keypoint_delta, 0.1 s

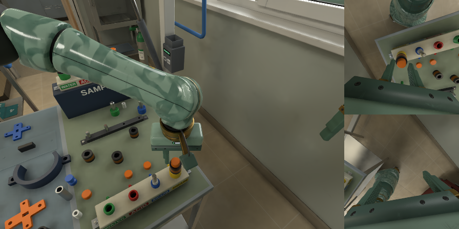R 397 286 220, 0 100 0, 100 0 -9, 110. L 9 397 230, 0 100 0, -100 0 0, 35. Base. Head 5 45. Camera 1364, 0 71 71, 100 0 0

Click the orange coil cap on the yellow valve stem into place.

L501497500 B500500500
